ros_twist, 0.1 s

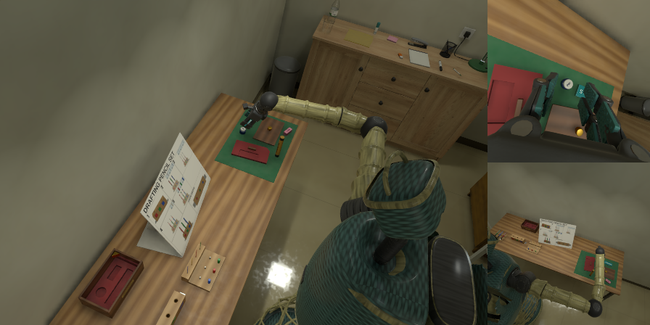R 647 -774 129, 41 -25 -88, 0 -96 27, 48. Base. Camera 351 550 1315, 14 -65 -74, -93 -34 13

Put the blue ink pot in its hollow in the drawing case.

twist: {linear: {x: 0.023, y: -0.065, z: -0.099}, angular: {x: -0.15, y: 0.10, z: -0.21}}
gripper: {position: 0.048}
cmd_vel: {linear: {x: 0.000, y: 0.000}, angular: {z: 0.00}}
